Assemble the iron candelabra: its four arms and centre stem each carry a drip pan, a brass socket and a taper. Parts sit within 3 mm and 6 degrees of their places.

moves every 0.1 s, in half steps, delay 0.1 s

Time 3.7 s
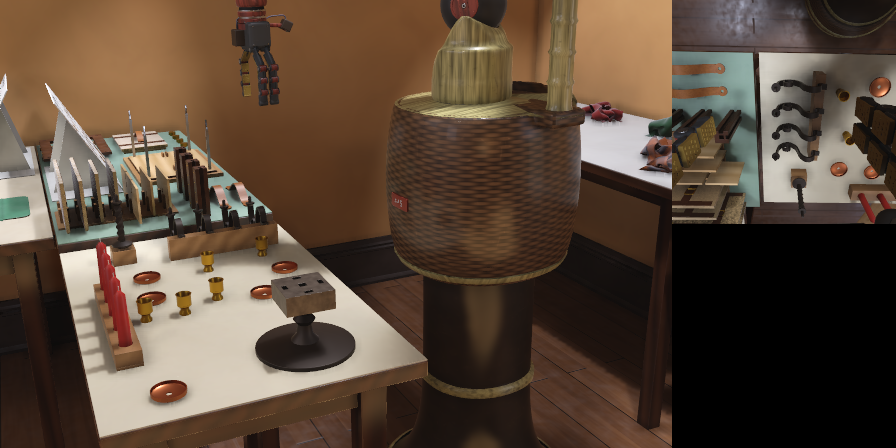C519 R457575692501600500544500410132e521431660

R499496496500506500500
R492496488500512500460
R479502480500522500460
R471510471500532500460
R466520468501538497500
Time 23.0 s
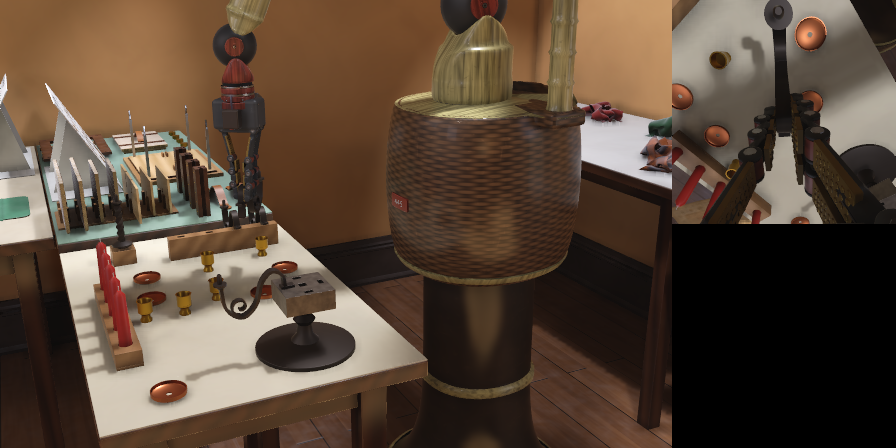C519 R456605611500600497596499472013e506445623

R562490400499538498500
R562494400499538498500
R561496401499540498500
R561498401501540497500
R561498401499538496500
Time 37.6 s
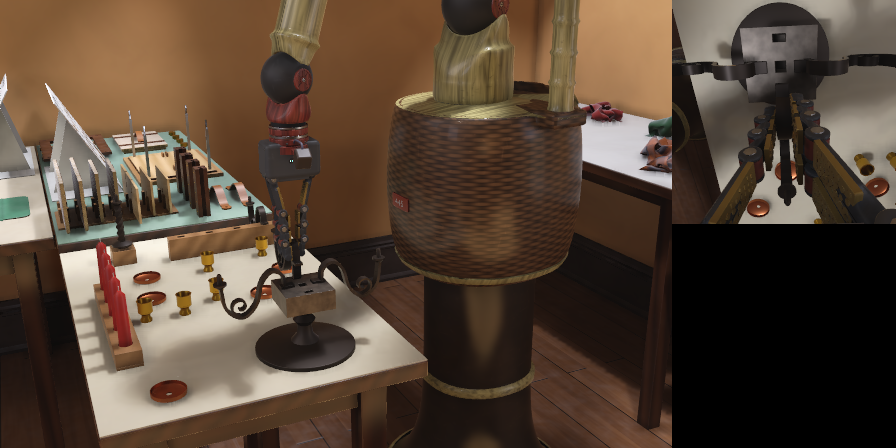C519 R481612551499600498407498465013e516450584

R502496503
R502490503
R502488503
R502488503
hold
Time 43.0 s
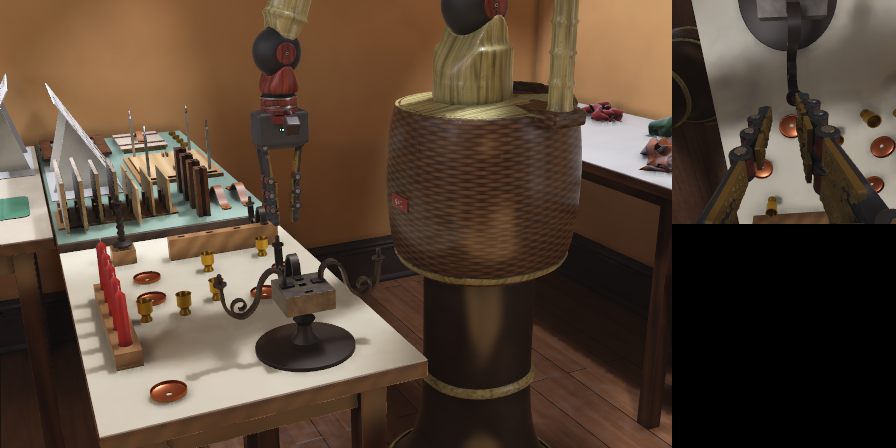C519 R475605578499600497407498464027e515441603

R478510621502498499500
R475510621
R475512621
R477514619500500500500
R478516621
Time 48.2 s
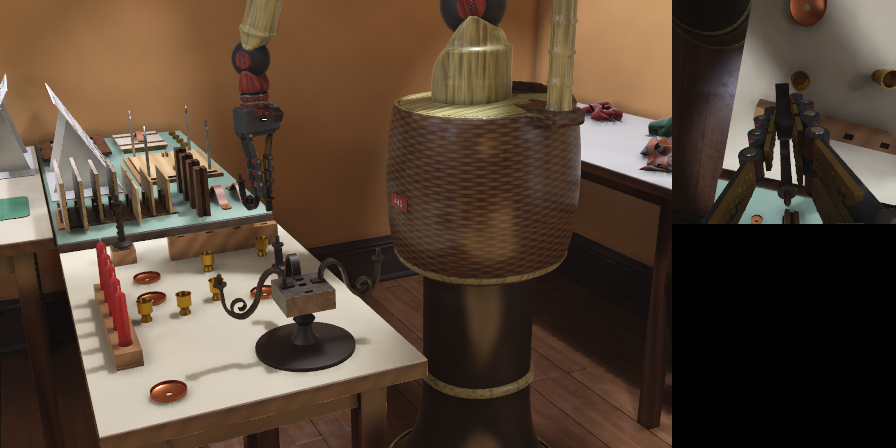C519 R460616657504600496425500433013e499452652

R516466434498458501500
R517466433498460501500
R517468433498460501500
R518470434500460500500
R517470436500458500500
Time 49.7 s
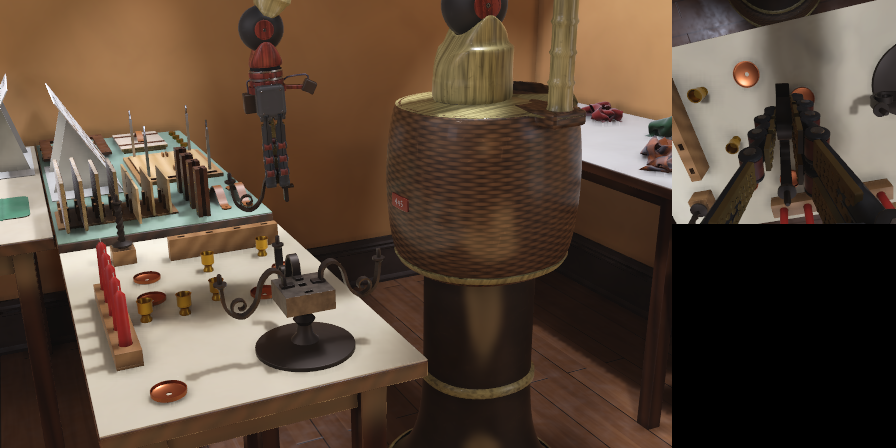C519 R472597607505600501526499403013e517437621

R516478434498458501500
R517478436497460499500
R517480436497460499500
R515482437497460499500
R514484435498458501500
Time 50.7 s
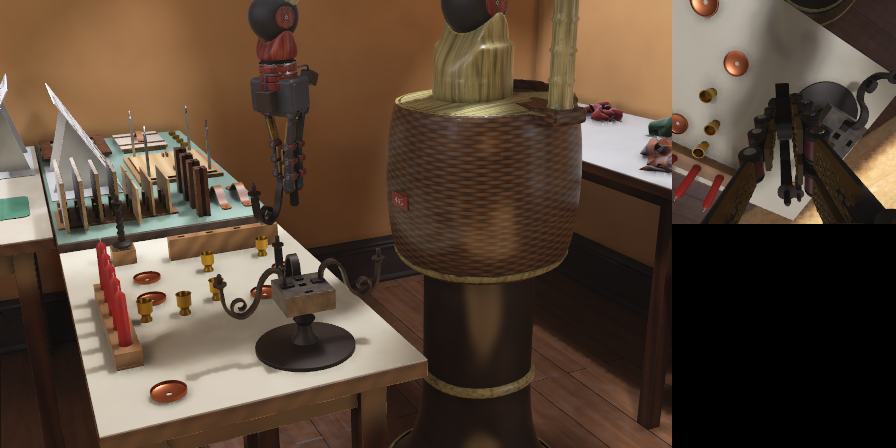C519 R479590573503600503584499446013e525434605

R515490437497460499500
R515494437497458499500
R517498436497458499500
R517498436497460499500
R518502437497460499500
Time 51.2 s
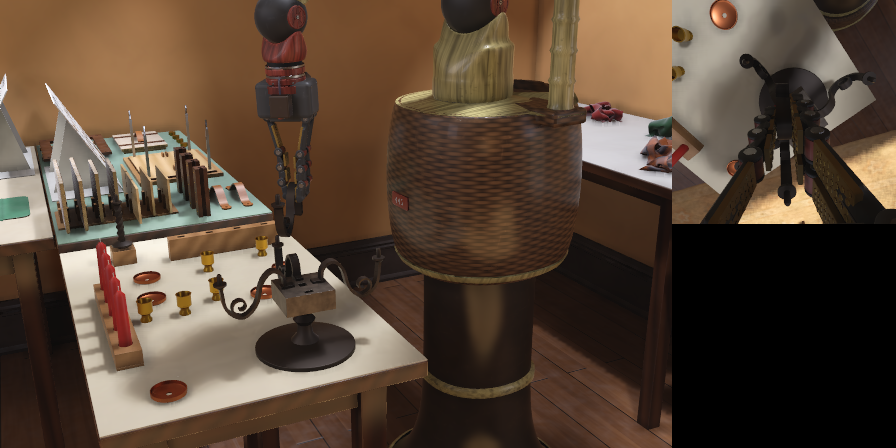C519 R483589556503600503598498480013e527435597

R516504438497460499500
R516512438497460499500
R516518438497460499500
R516534438497458499500
R516546441497460499500
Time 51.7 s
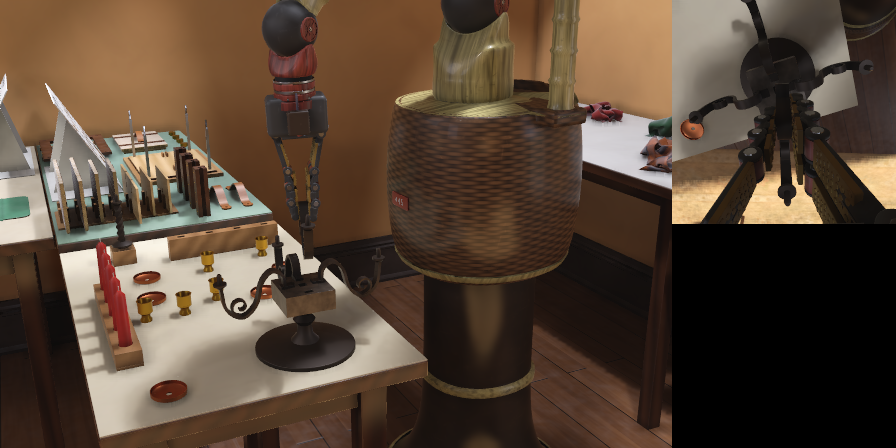C519 R487593539503600504599497516013e527440586

R513560455497470499500
R509562470496480501500
R504550488496490501500
R503530498497496499500
R502512503
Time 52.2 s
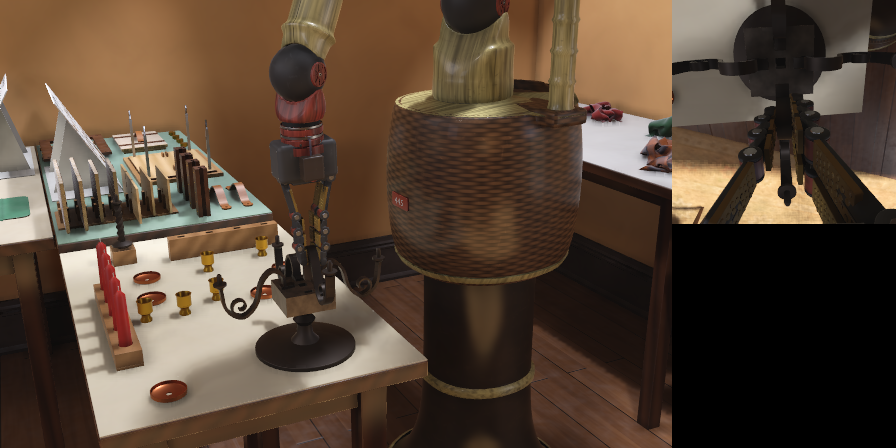C519 R489608529502600503593497536013e524451575

hold
hold
hold
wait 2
R499494506
hold
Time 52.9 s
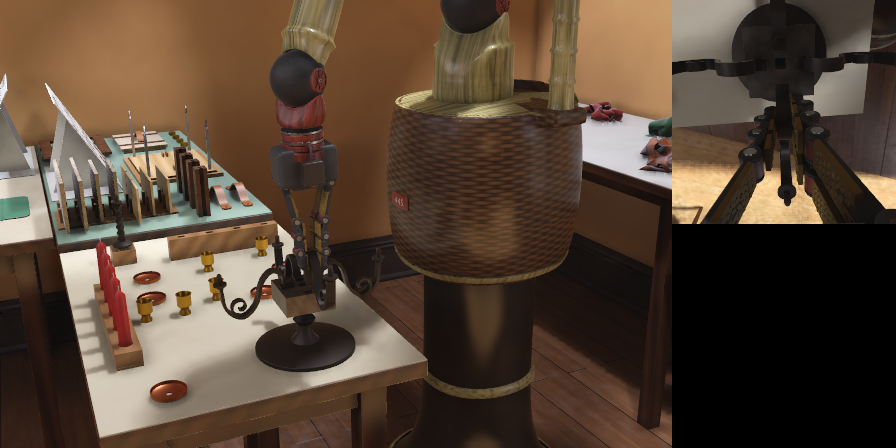C519 R489609530503600503593497536013e523453574

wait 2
R501496502
R501498502
R501504502497500499500
R501510502
R501512504
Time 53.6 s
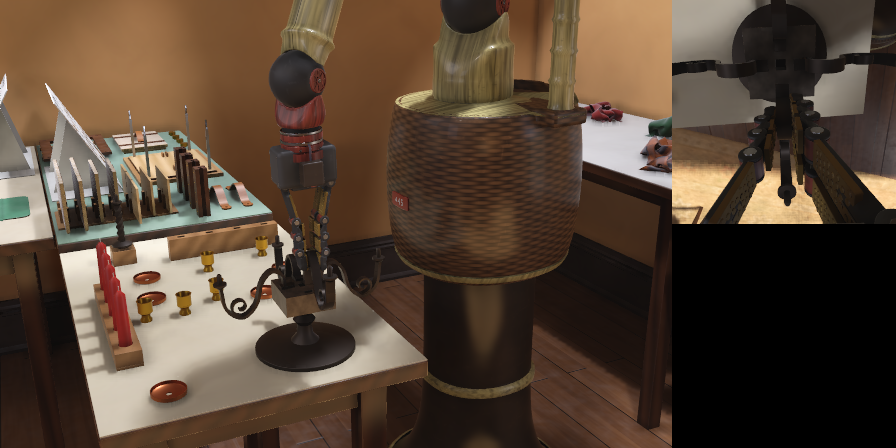C519 R489610530503600502593497536013e523453574

R501510504498500501500
R501508502
R501506502
hold
hold
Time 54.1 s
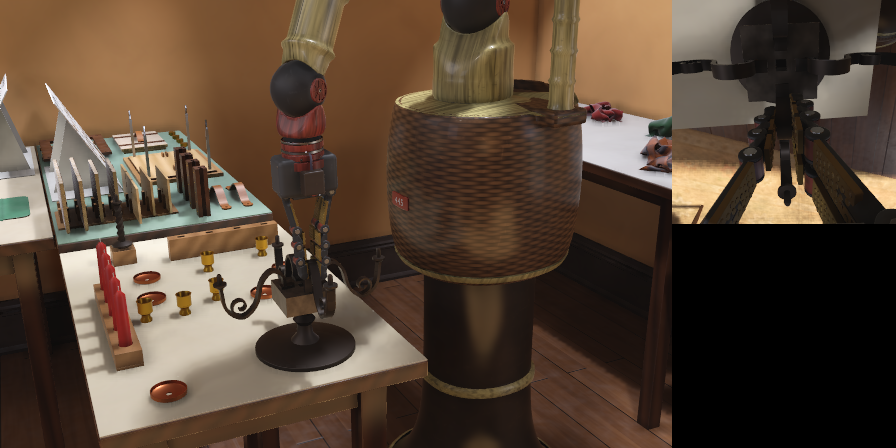C519 R489613530502600502593497536013e522455573

R501496504
hold
hold
R501504504
R501512504
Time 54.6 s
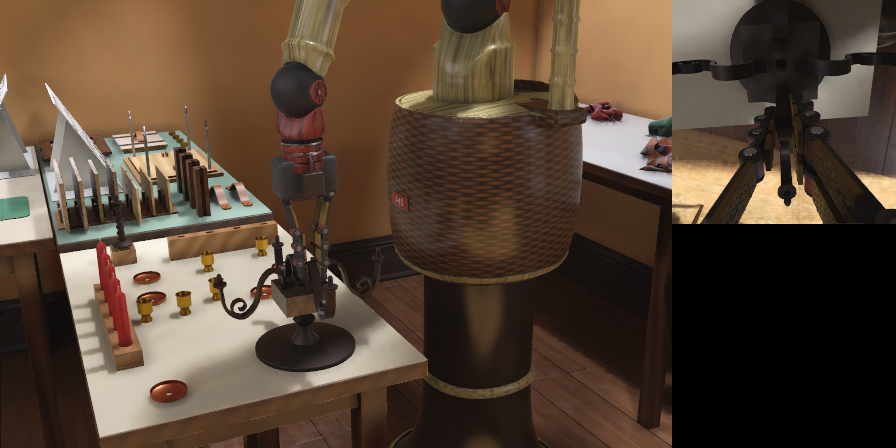C519 R489614530502600501593497536013e522455573

R501520504
R501520504500500500500
R501516504
R501510504
hold
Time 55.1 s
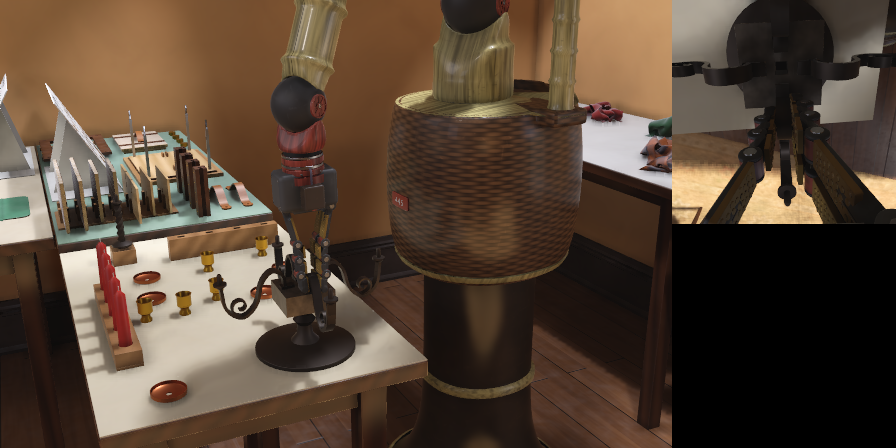C519 R489619530503600501593497536013e520459571

hold
R501500504500500500512
hold
hold
hold
hold
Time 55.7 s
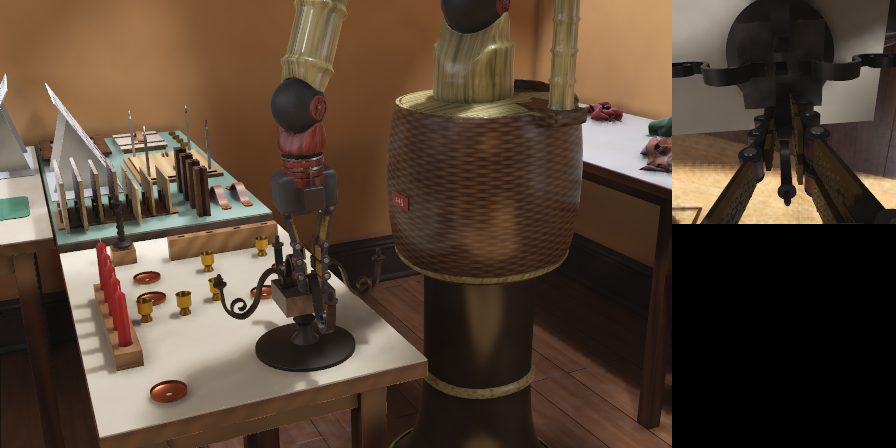C519 R489619530503600501593497536014e520460571

hold
hold
hold
hold
hold
R501480502
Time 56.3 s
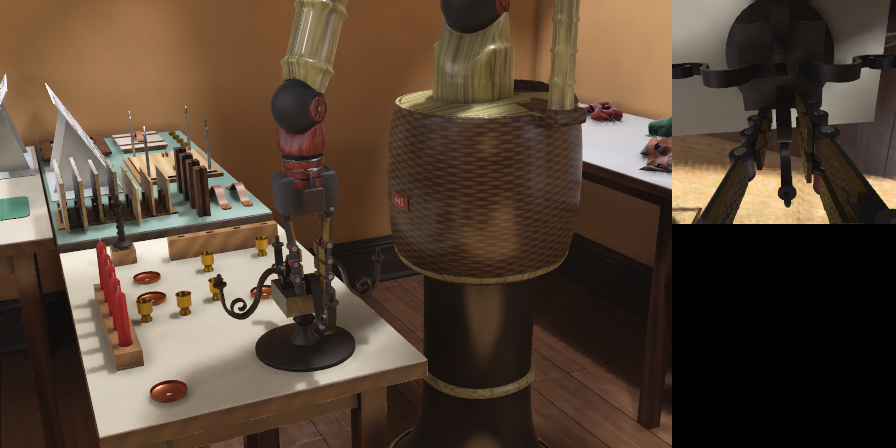C519 R489620530503600501593497536025e520460571

R501464502
R501444502
R500438507
R487444516
R470460535500500500514
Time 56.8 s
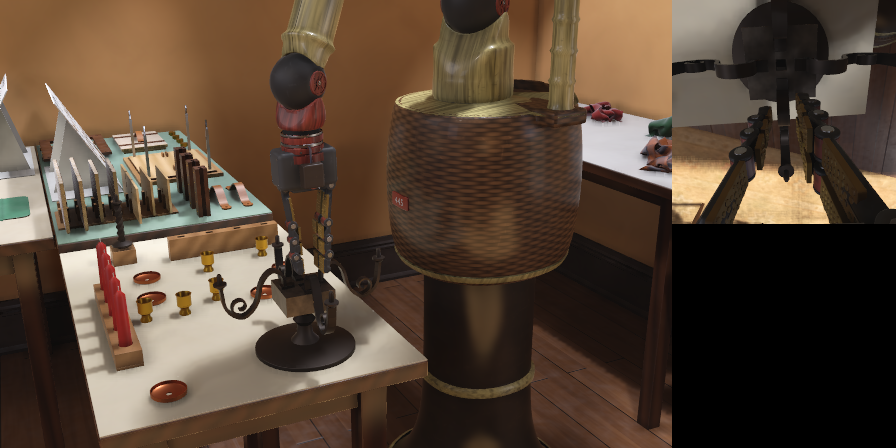C519 R489609530502600501593498536025e523453574

R448474559
R431480576
R422486589
R421488590
R422492589
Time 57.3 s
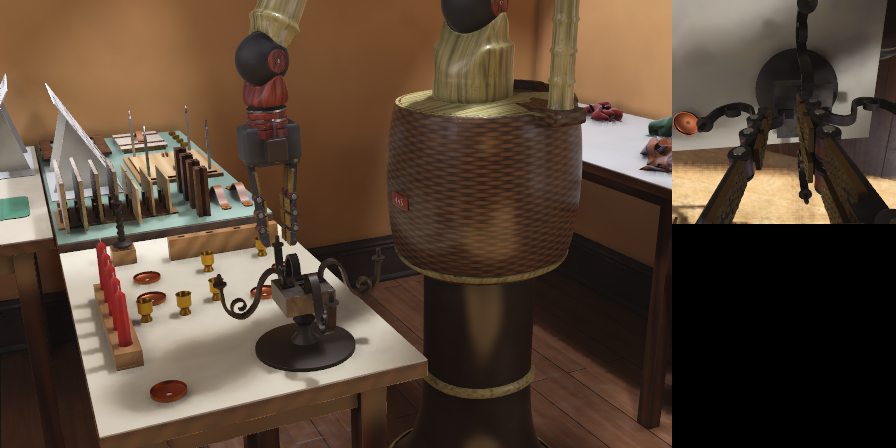C519 R473604547503600500593497536029e517448585

R421492587
R421496590
R421496590
R421498590502498503500
R420496588
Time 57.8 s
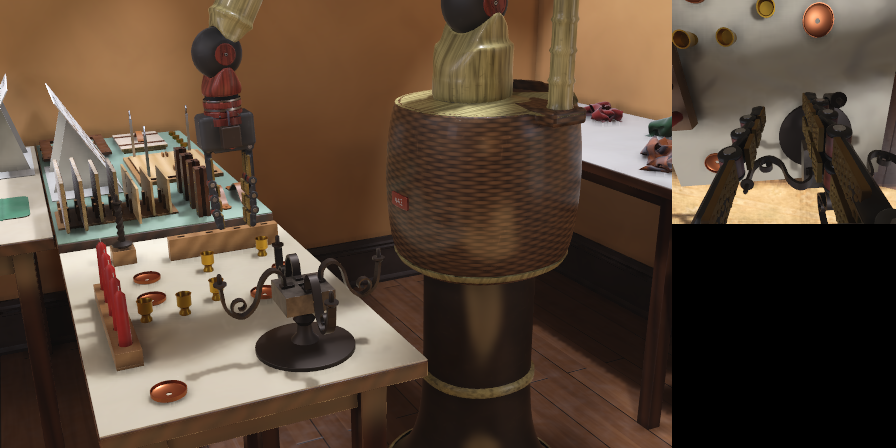C519 R453603569503600500593497536039e506449598

R421500590
R421500590
R421500590
R420500588
R420502588499500503500
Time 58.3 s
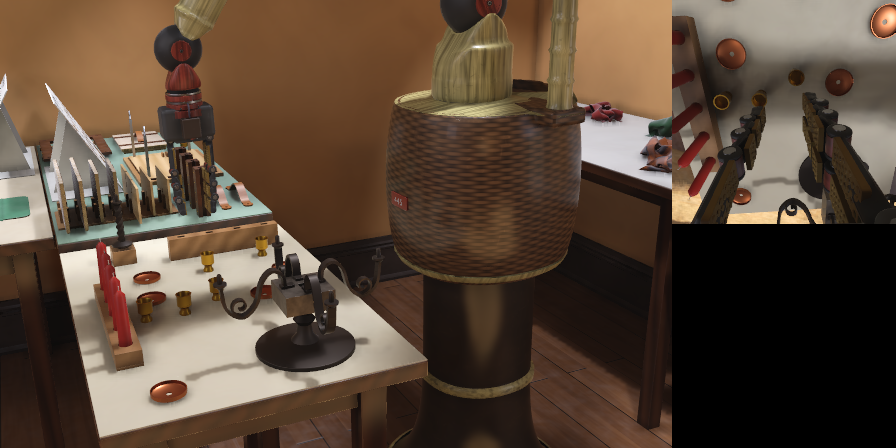C519 R433604592502600501593497537039e496453610

R420502588
R421502590
R420502588
R424504588
R421502587
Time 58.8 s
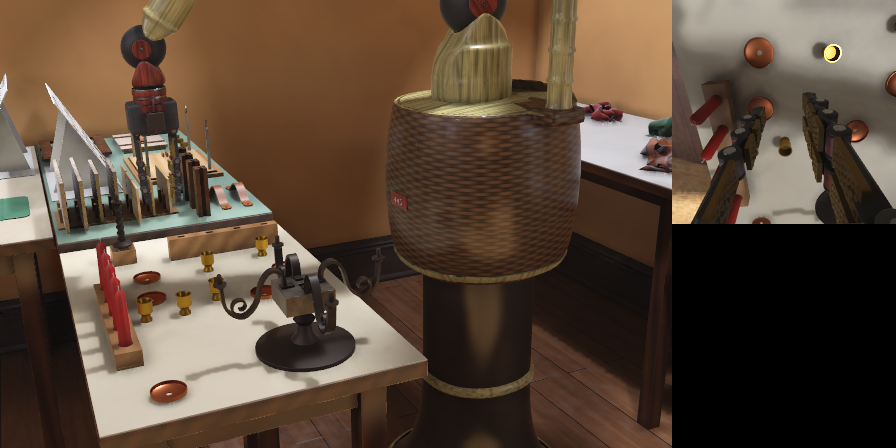C519 R412605614502600500593498537039e485460623

R423504586
R422504584502500503500
R424504583
R425504582
R436504573
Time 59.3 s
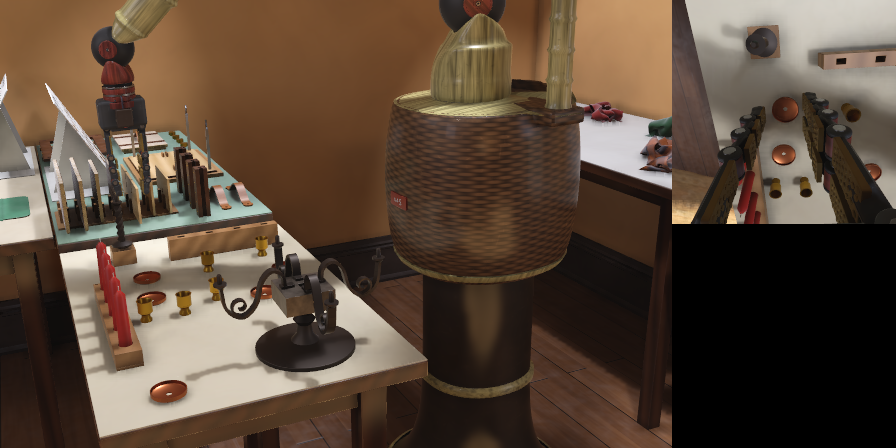C519 R392607636502600500593498537039e475471634

R448504559
R465500538
R480498523
R494498509499498503500
R499496503
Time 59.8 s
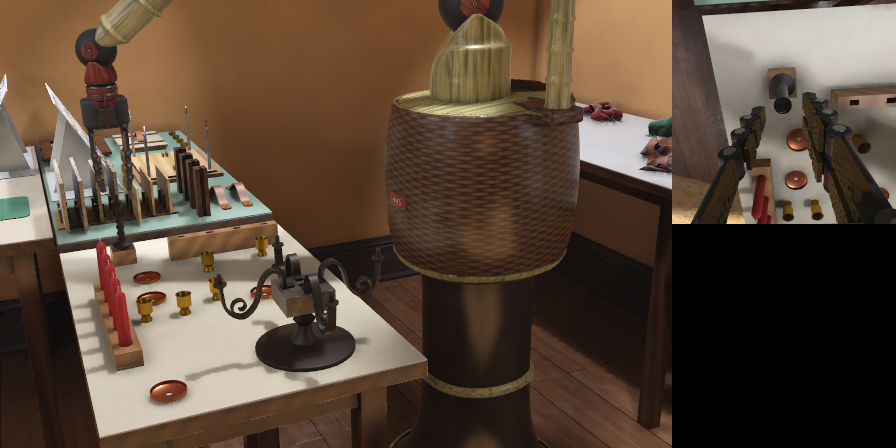C519 R381608648501600501593498537039e469481642

hold
hold
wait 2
R505496497
R506494494
hold
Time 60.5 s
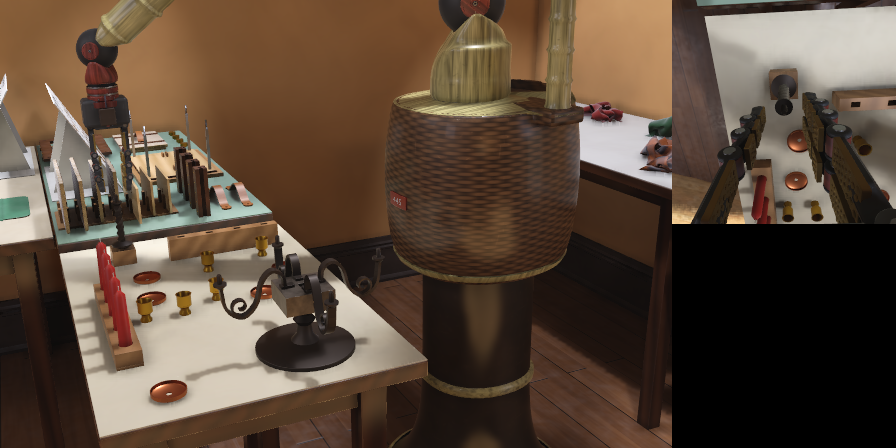C519 R381608648501600500593499537039e469481642

hold
hold
R502506499
R503520498
R505540497500498500500
R504552499
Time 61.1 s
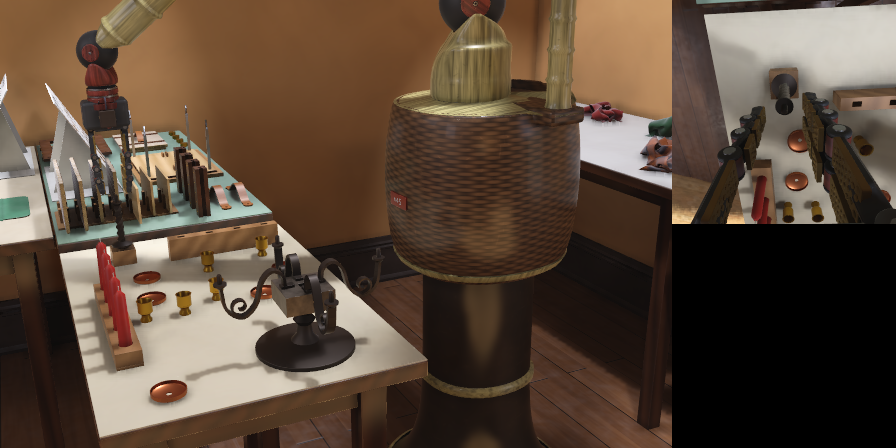C519 R381610648501600500593499537039e469483642

R504550499
R503540501501500502461
R502524499
R506516498
hold
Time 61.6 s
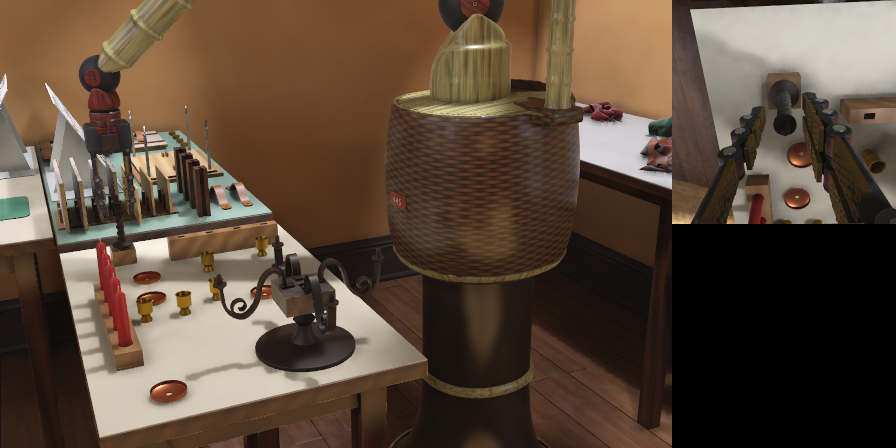C519 R381621648501600500592499538039e466491642

hold
R502496499
hold
hold
hold
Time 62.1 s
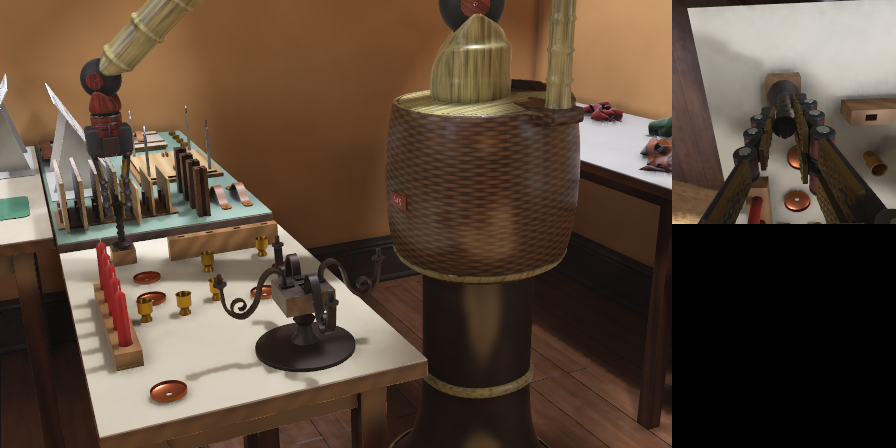C519 R381623648501600501592499538019e466491642

R504484499
R504468499
R503446501
R506436498
R515438487
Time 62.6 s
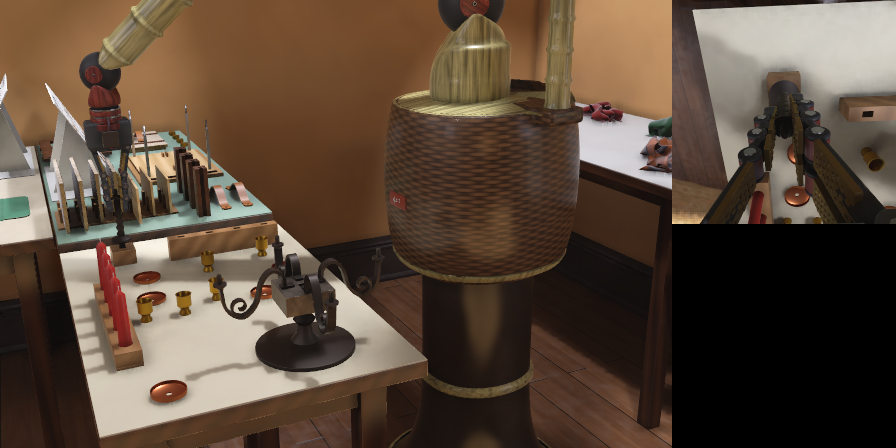C519 R381618648500600501592499538013e467487642

R530446470
R550452449
R563448433
R575450425
R578452423
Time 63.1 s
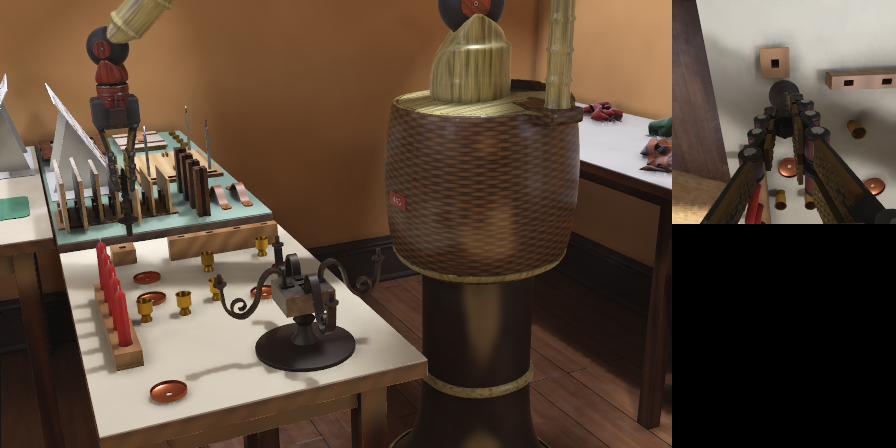C519 R390606639500600501592500538013e475472636

R580458422499502498500
R578460423
R580462422
R579464420
R580464419
